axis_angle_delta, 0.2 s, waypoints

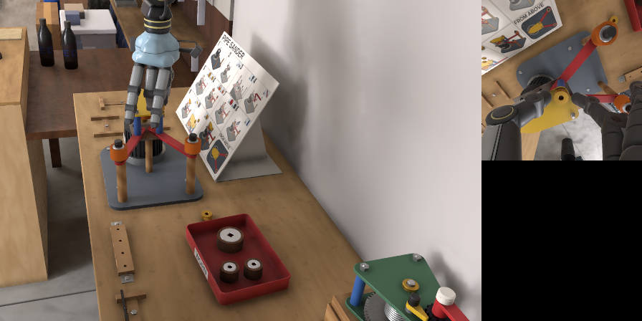R 662 -85 1046, 0 -1 -100, -93 -36 0, 33, tips 0 -30 176, 30 113 166, 0 26 178, -30 110 168. Camera -220 -833 1572, 75 43 -51, 53 -84 7

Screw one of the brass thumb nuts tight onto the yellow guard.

position: 0.0 0.0 0.0; rotation: 0.00 0.01 1.00 25.1; gripper: 3.2; thumb: 0.0 -0.1 0.0; index: 0.0 1.0 -0.8; middle: 0.0 0.0 0.0; ring: 0.0 1.3 -1.0
